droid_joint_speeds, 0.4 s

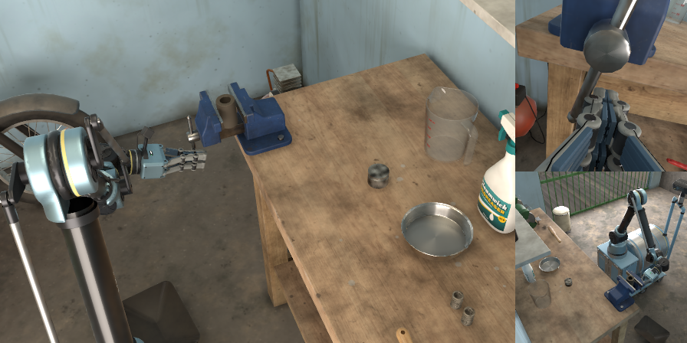R joints -84 22 141 -73 85 -92, 552 558 -25, 95 -1 -30, -1 -100 0, 0. Camera 409 -665 1120, 17 69 -71, 94 -32 -9

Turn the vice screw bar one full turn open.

[-0.03, 0.07, -0.37, 0.00, 0.03, 0.01, 1.00]
